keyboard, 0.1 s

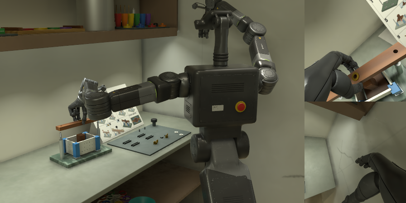R 304 107 2053, 0 100 0, -18 0 98, 96, tips 15 -12 123, 21 106 124, 4 106 125, -13 107 122, -28 104 102. L -367 507 1659, 0 100 0, 74 -1 -67, 28, tips 15 -26 124, 24 -69 125, 6 -69 125, -10 -42 56, -22 -42 51. Base. Camera 1515, 0 24 97, 100 1 0

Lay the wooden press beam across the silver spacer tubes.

L> f1 x15
